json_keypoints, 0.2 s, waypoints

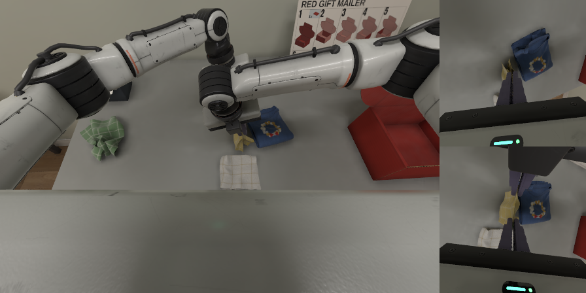R 435 -69 109, 26 -29 -92, 6 -95 31, 4. L 518 -63 109, -15 -32 -94, 6 -95 31, 3. Base. Head 0 62. Camera 134 0 571, 47 0 -88, 0 -100 0
{"right": {"points": [404.1, -34.0, 219.1, 434.7, -57.1, 104.8, 436.1, -80.1, 112.4]}, "left": {"points": [536.1, -24.1, 220.7, 518.5, -73.4, 112.1, 517.2, -51.6, 104.9]}, "base": [0.0, 0.0, 0.000], "head": [0.002, 1.082]}

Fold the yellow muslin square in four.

{"right": {"points": [403.2, -21.0, 214.1, 433.6, -44.6, 99.7, 435.2, -69.6, 108.3]}, "left": {"points": [535.6, -11.7, 215.5, 517.6, -60.9, 107.1, 516.4, -42.1, 100.6]}, "base": [-0.1, 0.0, 0.000], "head": [0.001, 1.081]}
